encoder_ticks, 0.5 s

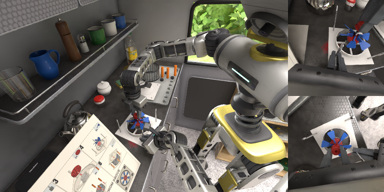R joints 68 43 -73 106 75 -96 -161, 424 -171 963, 0 0 -100, -66 75 0, 26. L joints 58 25 -95 109 17 -46 55, 414 -75 898, 48 -59 -65, -78 -63 0, 5. Torso joints 478. Base. Camera 441 306 1491, -10 -74 -66, -98 20 -8
2816,2536,1216,3259,2897,959,218,26,2709,2336,962,3286,2245,1528,2671,5,478,0,0,2048

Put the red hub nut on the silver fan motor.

2810,2539,1191,3253,2886,989,216,0,2710,2336,962,3286,2246,1528,2671,0,477,0,0,2048
